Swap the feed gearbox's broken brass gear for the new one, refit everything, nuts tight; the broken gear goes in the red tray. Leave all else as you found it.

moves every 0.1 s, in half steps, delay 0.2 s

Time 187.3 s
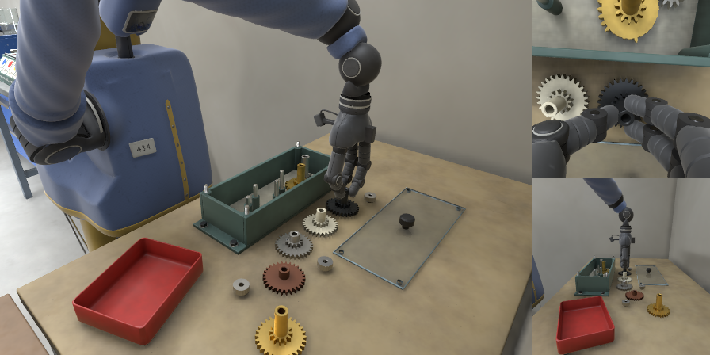C529 R542603422500600500567500574004t500486676i515513677m485514678e442488380

hold
R499502502t500511495i500492497m500489496
R499500502t500504499i500497499m500496499
Rt500499500i500501500m500501500
Rt500498500i500502500m500502500
Rt500497500i500504500m500503500
R501496504t500496500i500505500m500504500
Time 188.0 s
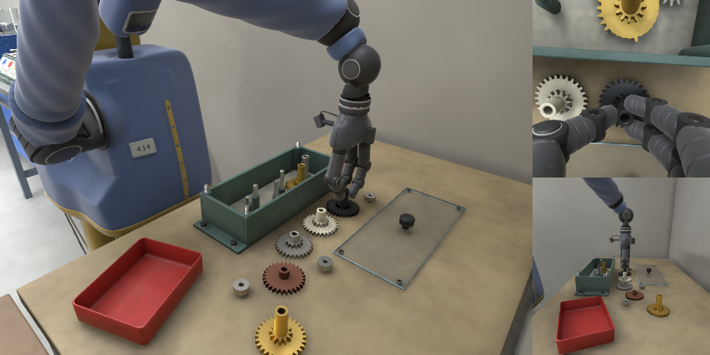C529 R542603422500600500567500574006t500485677i515513677m485515678e442488380

R501480504t500495500i500507501m500505500
R499460504
R492432508i500503501m500502500e478468518
R480414518e467456523
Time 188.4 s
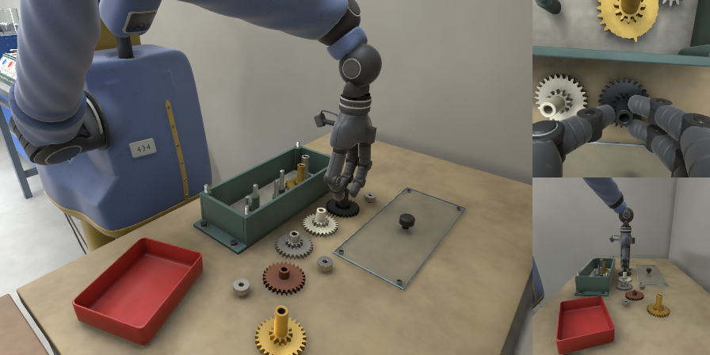C529 R542602422500600500567500574016t500481677i515518678m485519678e442488380

R455424543e458460515
R430452564e457474501
R416482575e463486491
R418502573e471494485
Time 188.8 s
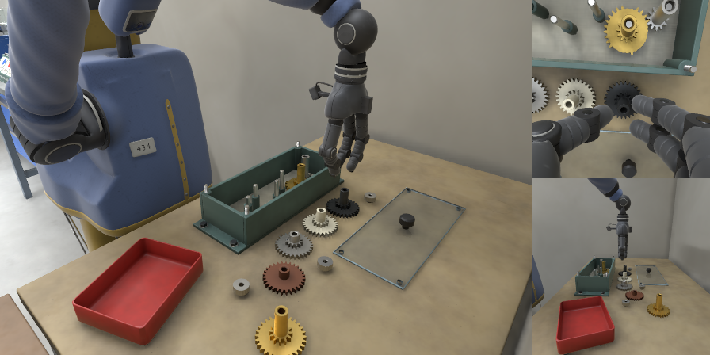C529 R539588425500600500567500574020t500479677i515521678m485521678e435480384

R440522557e489506482
R464532536e504514483
R484524517e507514486
Re504508491
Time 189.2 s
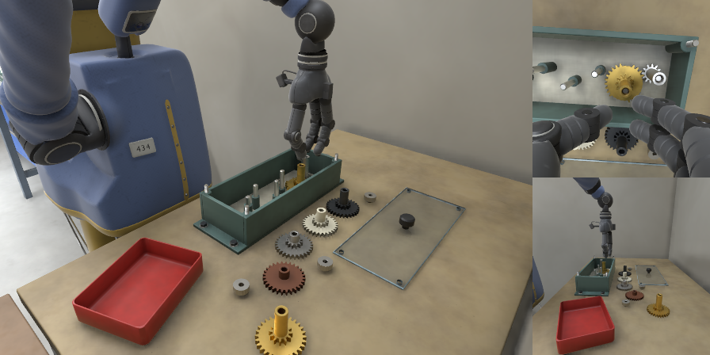C529 R521586440501600499567500574020t500478677i515521678m485521678e429477382

hold
hold
R501512504
R501526504
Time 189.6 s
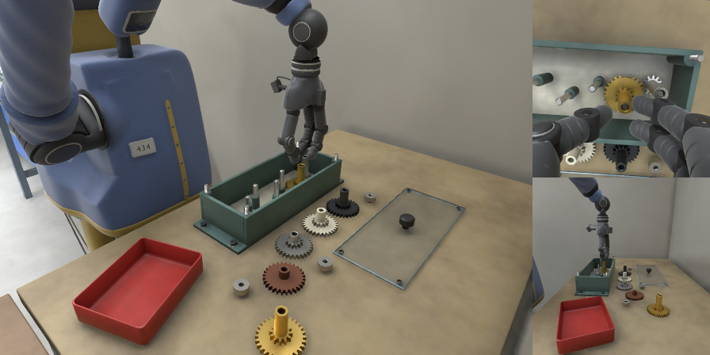C529 R519590442500600500567500574020t500478677i515521678m485521678e429479380

R501530504
R501526502t500505500i500495500m500495500
R499518502i500494500
R499512502t500505500i500494500m500494500
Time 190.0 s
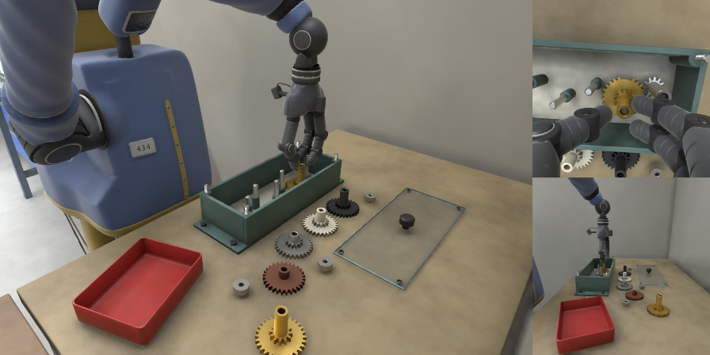C529 R519594442500600500567500574020t500478677i515521678m485521678e432481379

R499506502t500505500i500494500m500494500
Rt500505500i500494500m500499500
R501502502t500503498i500497498m500497498e500500500
Rt500509495i500493496m500492496
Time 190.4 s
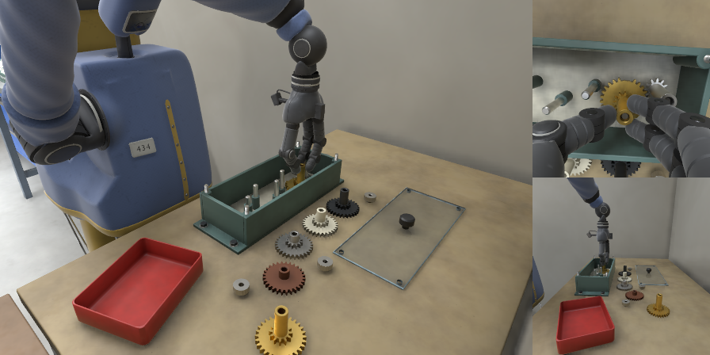C529 R519597442500600500567500574009t500484677i515515679m485516679e433483378

Rt500514493i500489495m500487495
Ri500490496m500489496
Rt500510496i500493497m500492497
hold
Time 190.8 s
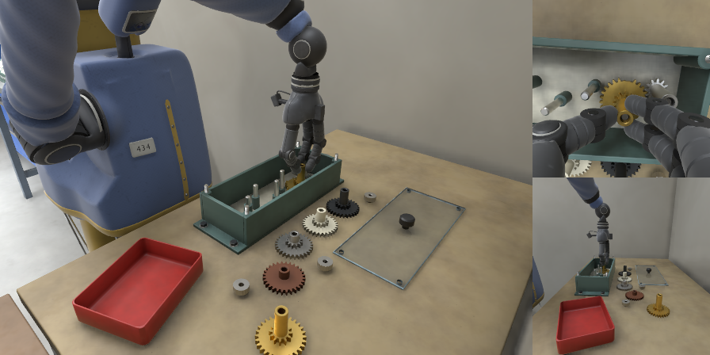C529 R519598442500600500567500574006t500486676i515513678m485514678e433482378

hold
R501490504
R501480504
R499462504t500511496m500491497
R499446502t500513495i500492497m500490497
R501440502t500514493i500490496m500488495e475474515
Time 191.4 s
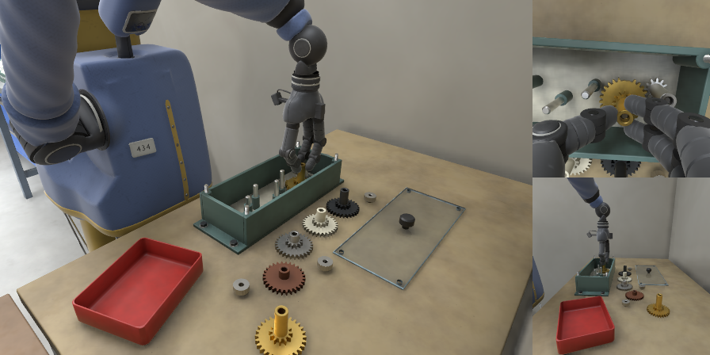C529 R519596442500600500567500574006t500485676i515513677m485514678e432482379

R501438504t500515493m500487495e476474519
R501438504i500489496m500486494e478476518
R498438501e477476514
R484438486e462476506
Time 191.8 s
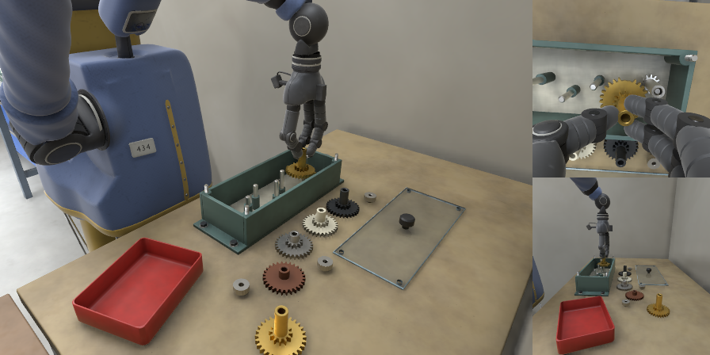C529 R519585442500600500567500574005t500487676i515513677m485515678e428477382

R468440465e443478494
R445460440e425488472
R433480424e416498454
R425494416e412506446
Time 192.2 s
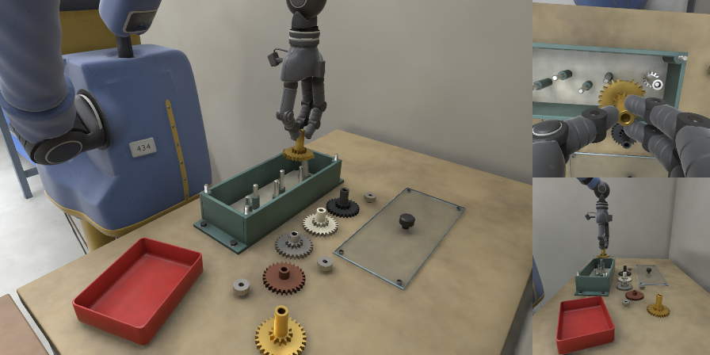C529 R516573438500600500567500574005t500487676i515512678m485514678e419472383

R424496414e410508449
R425496416e409510453
R425496416e408512458
R425496416e407512466
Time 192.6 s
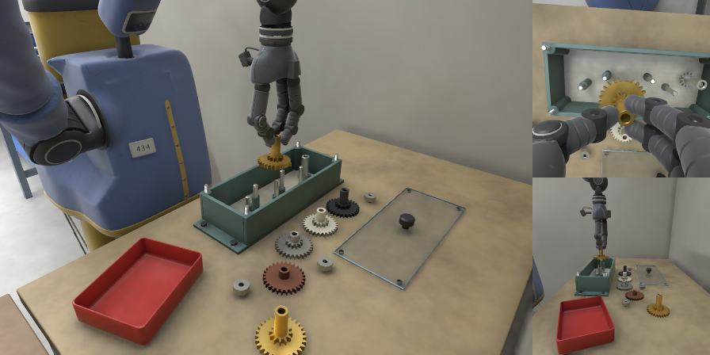C529 R501571421501600500567499574004t500487676i515512678m485514678e400473372

R424496414e399494491
R424496414e398494498
R425494416e406506489
R426496414e412520479
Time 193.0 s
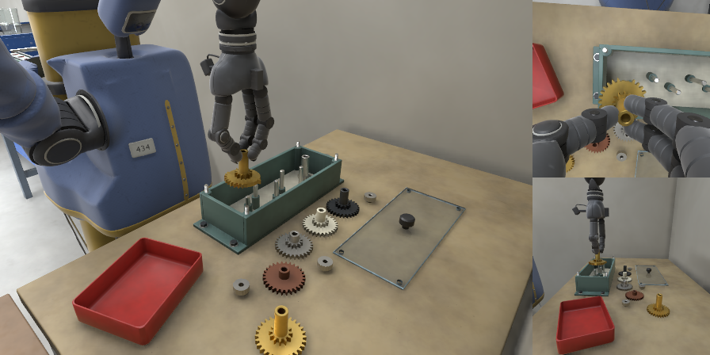C529 R485572402501600501567499574004t500487676i515512678m485514678e380474366

R426496414e416522480
R425496416e419524482
R425494416e422524485
R425500416499500502500e424530485
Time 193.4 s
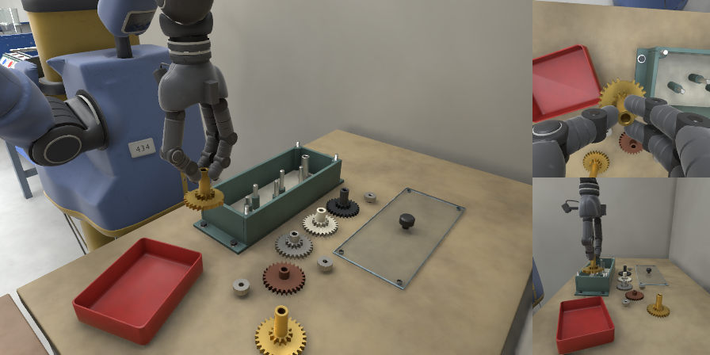C529 R469572384501600501567499574004t500487676i515512678m485514678e360477362

R429510419e431534483
R443538432e447542472
R461562454e466544465
R480566478e486538469
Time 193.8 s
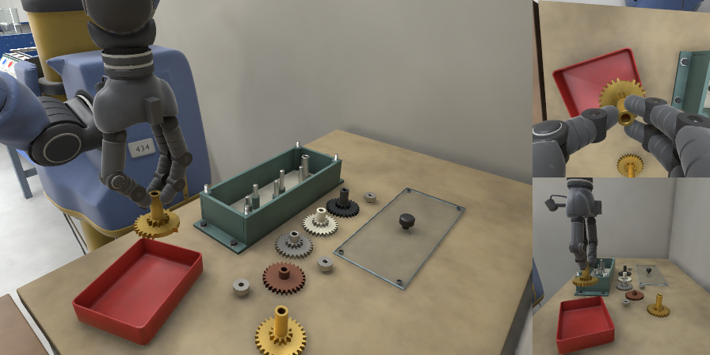C529 R454573366501600501567499574004t500487676i515512678m485514678e343484358

R493550496e496526478
R501524502e499514488
hold
hold
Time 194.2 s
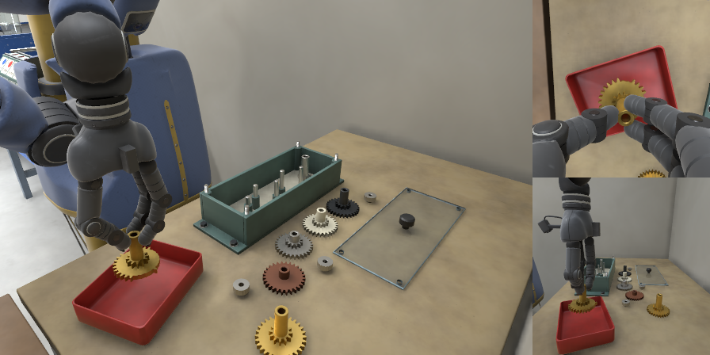C529 R448586359500600501567500574004t500487676i515512678m485514678e339491353

hold
R499518502
R499542504
R501550502
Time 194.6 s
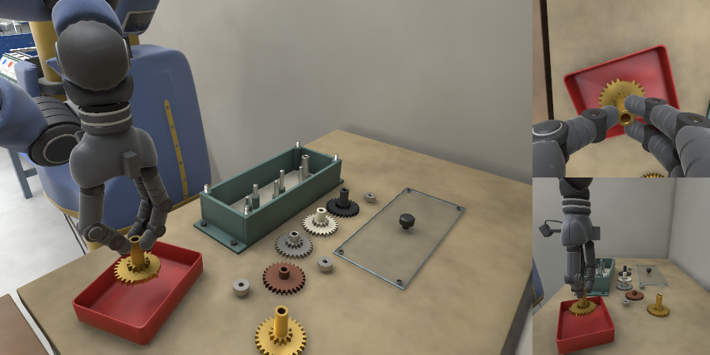C529 R448587359500600500567500574004t500487676i515512678m485514678e339492352

R501540502e501520481
R501528504e498516486
R499518504e497514490
R499510502e496512493
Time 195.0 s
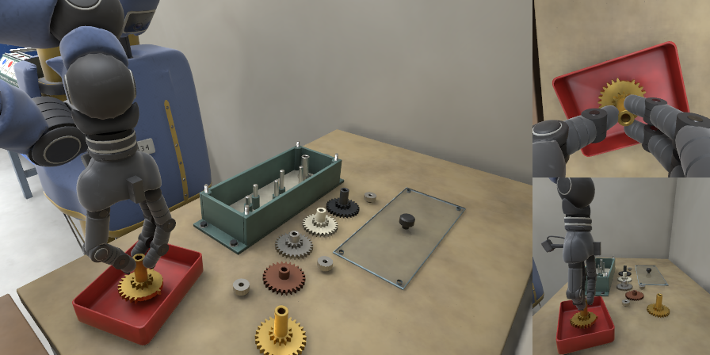C529 R448597359500600500567500574004t500487676i515512678m485514678e341496348

Re495506495
hold
hold
Rt500511495i500493497m500489496
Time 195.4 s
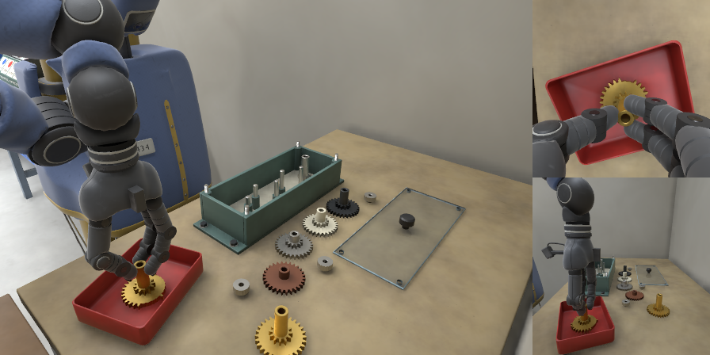C529 R448600359500600500567500574004t500486676i515512678m485514678e341497347

Rt500504499i500497499m500496499
Rt500499500i500501500m500501500
Rt500498500i500502500m500502500
R501498502t500497500i500503500m500503500
R501494504t500496500i500505500m500504500
R501478504t500495500i500507500m500505500
R502458501
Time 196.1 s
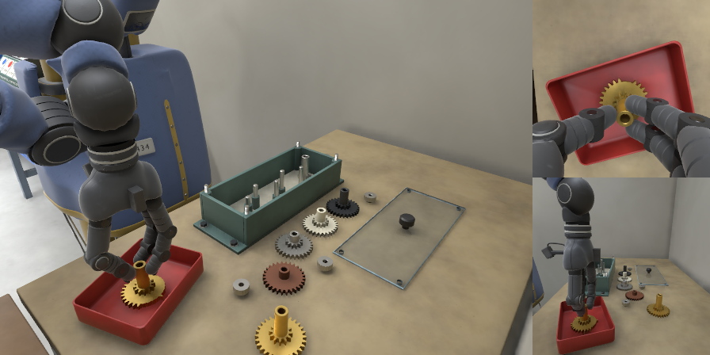C529 R448600359500600500567500574009t500484676i515514677m485516678e341497347

R521436494m500501500e509474520
R545424484e535460524
R580442473e569460517
R604470463e595472506
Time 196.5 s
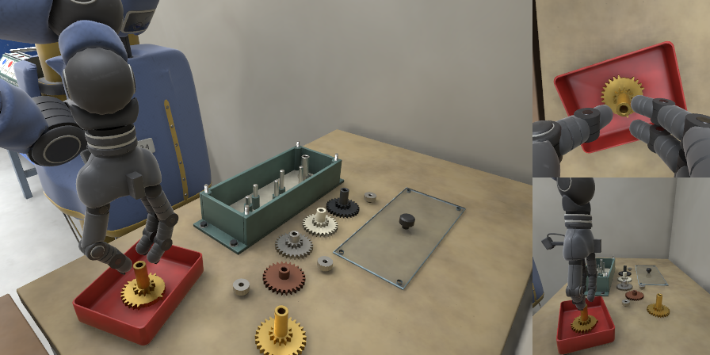C529 R449594359500600500567500574019t500479676i515520677m485521678e341494350

R615490456e608482501
R617496455e610488500
R615498458e610494500
R615500458e610500502
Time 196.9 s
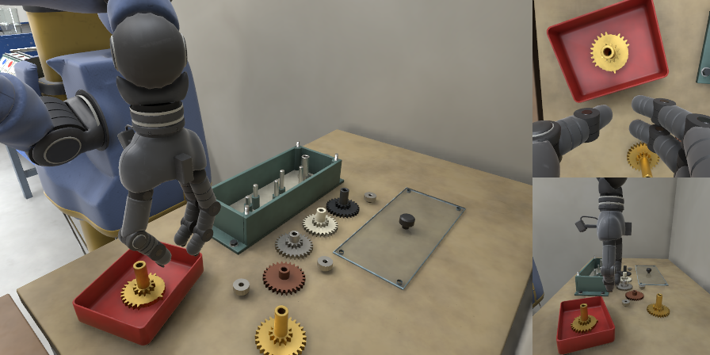C529 R469584351499600501567500574020t500478676i515521678m485520678e360486353

R611510459e608508501
R602522461e601518499
R570536474e567526489
R536542487e532528481
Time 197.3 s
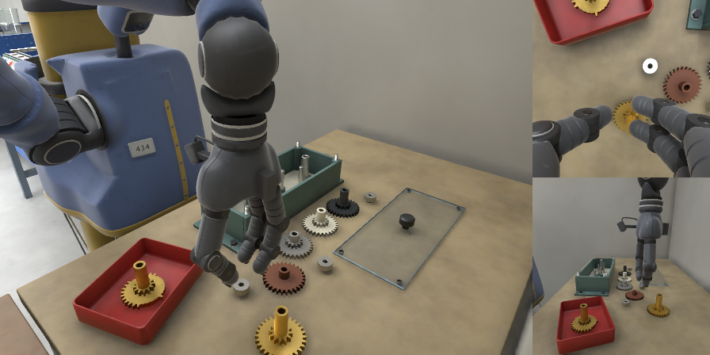C529 R493585341499600501567500574020t500478676i515521678m485520678e385485355

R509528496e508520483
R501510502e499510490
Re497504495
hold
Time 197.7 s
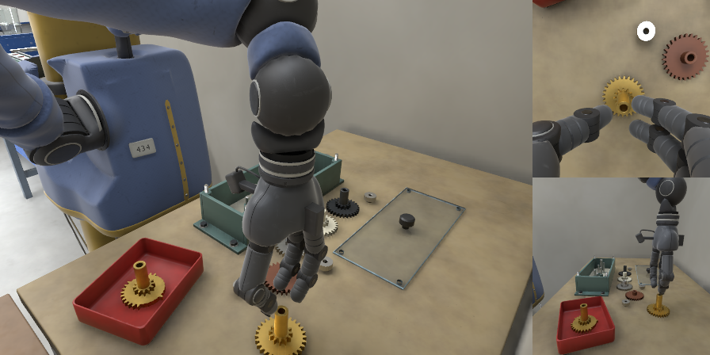C529 R503593337499600501567500574020t500478676i515521678m485520678e395489353

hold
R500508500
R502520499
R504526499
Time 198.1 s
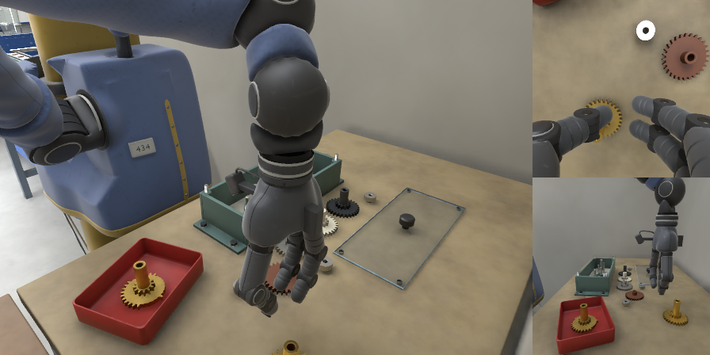C529 R503593338500600500567500574020t500478676i515521678m485520678e394489353

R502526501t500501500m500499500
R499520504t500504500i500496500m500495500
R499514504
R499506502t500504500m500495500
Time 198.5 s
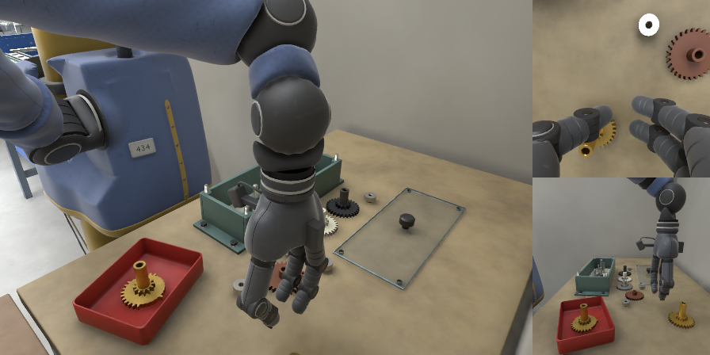C529 R504598337500600500567500574020t500479676i515521678m485520678e395491351

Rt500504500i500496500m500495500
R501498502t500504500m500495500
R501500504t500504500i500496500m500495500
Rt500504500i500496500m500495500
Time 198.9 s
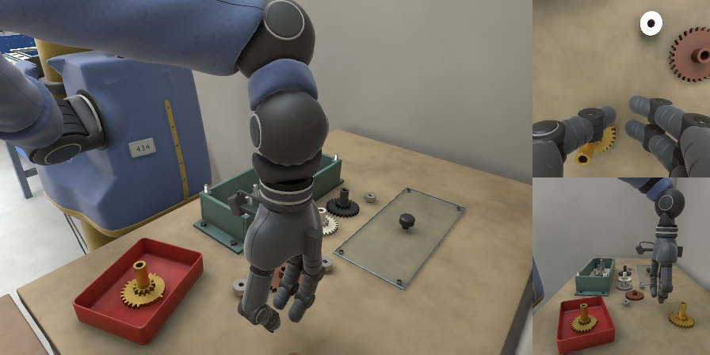C529 R503600337500600500567500574010t500484676i515517678m485514678e395493349

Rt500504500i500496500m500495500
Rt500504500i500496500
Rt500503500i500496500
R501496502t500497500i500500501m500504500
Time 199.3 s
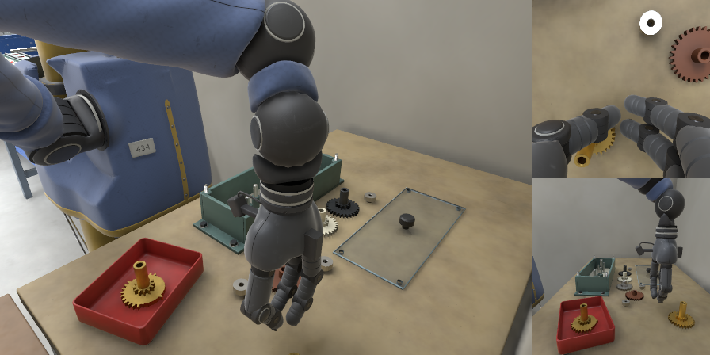C529 R504601337500600500567500574000t500489676i515512678m485509678e395493349

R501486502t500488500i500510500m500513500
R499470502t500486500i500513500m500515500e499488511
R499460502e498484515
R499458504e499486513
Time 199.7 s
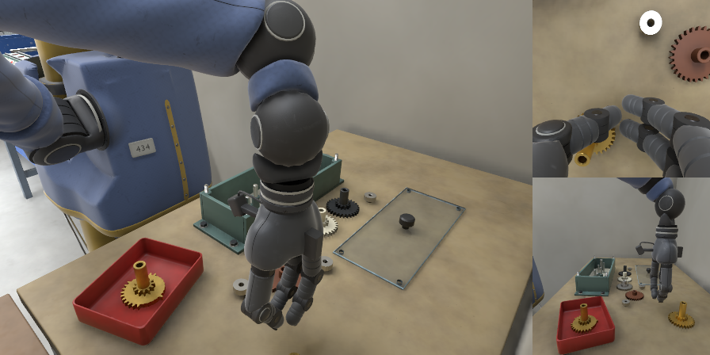C529 R504600337500600500567500574003t500486676i515512678m485511678e395493350

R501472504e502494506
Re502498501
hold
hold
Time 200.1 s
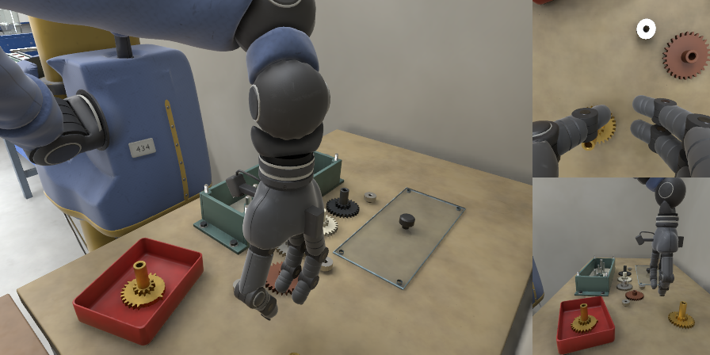C529 R503593337500600500567500574023t500477676i515522678m485522678e395489353

R503496481
R505496457
R509498438
R512498433
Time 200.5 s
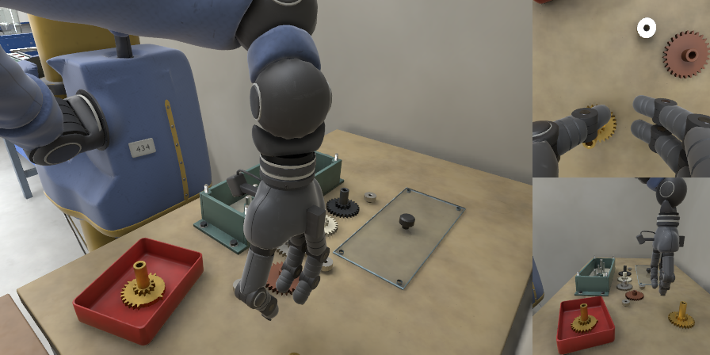C529 R504593336500600500567500574024t500476676i515522678m485522678e395489353

R509498440e524510498
R507496455e521508501
R502496477e512506499
R500496494e505506497
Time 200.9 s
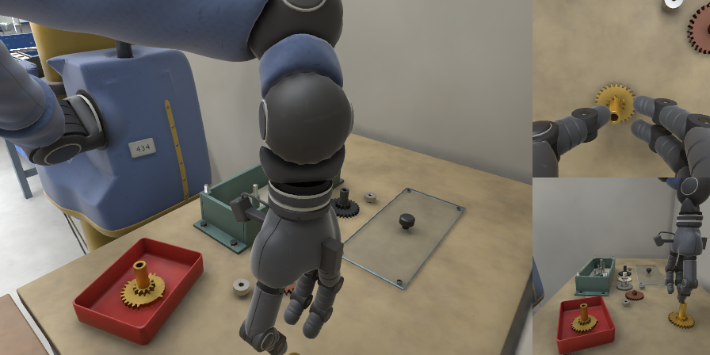C529 R506593322500600501567500574024t500476676i515522678m485522678e400491352

Re503504497
hold
R501498502
R501510502t500504499i500497499m500497499
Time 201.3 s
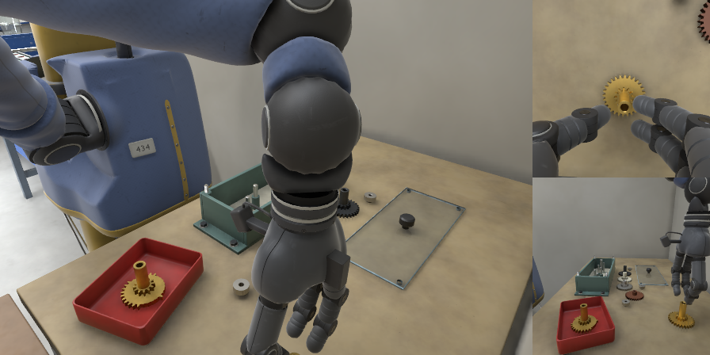C529 R506593318500600500567500574024t500476676i515522678m485522678e401491352

R501522502t500502500i500498500m500498500
R501526502t500505499i500496499m500496499
R501524502t500502501i500498501m500498501
R501516504t500503501i500496501m500496501
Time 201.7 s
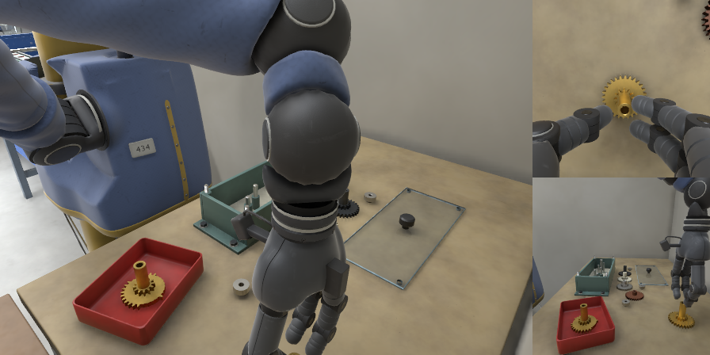C529 R506596318500600500567500574019t500479676i515520678m485521678e401492351

R501510504t500503501i500496501m500496501
Rt500505500i500495500m500494500
R501502502t500506500i500494500m500494500
Rt500501500i500499500m500493500
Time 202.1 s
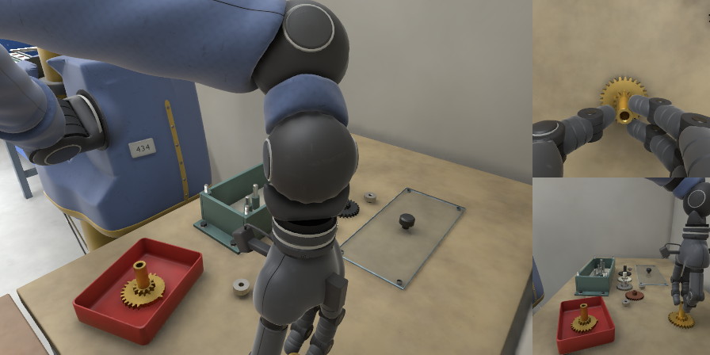C529 R506600318500600500567500574011t500483677i515517679m485516679e401495349

Rt500504498i500496498m500496498
R499500502t500510495i500491496m500493496
Rt500515493i500488495m500491495
Rt500512495i500491497m500493497
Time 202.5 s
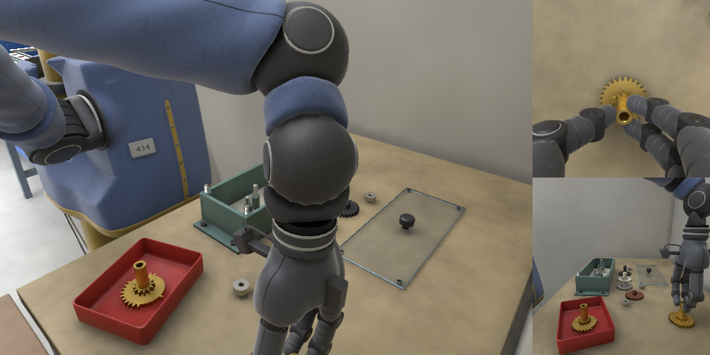C529 R507600318500600500567500574007t500484677i515515678m485513679e401495349

Rm500493497
R501494504i500491496m500492497
R501476504t500512495i500490496
R501452502e505480517
R501418502t500514494i500489495m500491496e506466530
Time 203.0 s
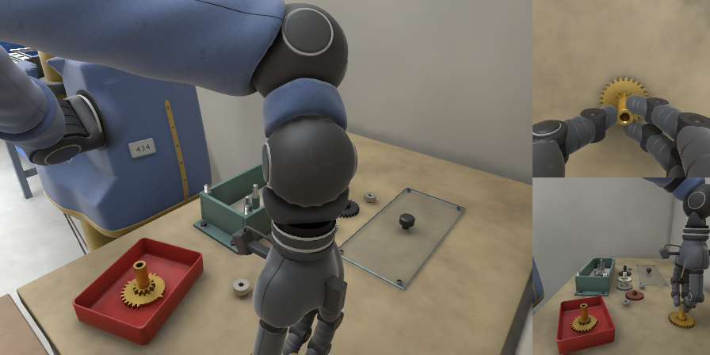C529 R506601318500600500567500574006t500485676i515514678m485512678e401495349

R500394508t500515493i500488495m500489495e508458539
R503392526500500500500i500487495e509458543
R506404548e510460545
R507436577e502470532
